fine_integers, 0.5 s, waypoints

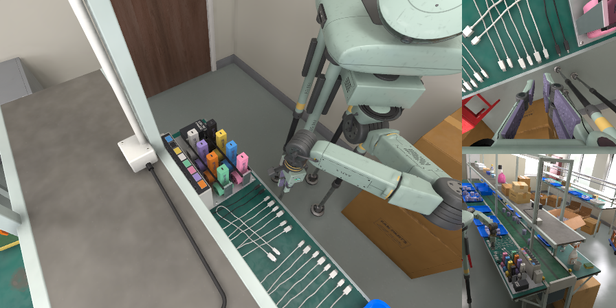R 403 -260 137, 0 1 -100, -95 -31 0, 16. Base. Camera 831 -431 928, -57 -4 -82, -8 100 0
40279,-26043,13708,-25416,18358,35,1567,0,0,0

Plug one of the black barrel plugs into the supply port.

36394,-31501,8493,-28358,13593,-9,1567,20,0,-1
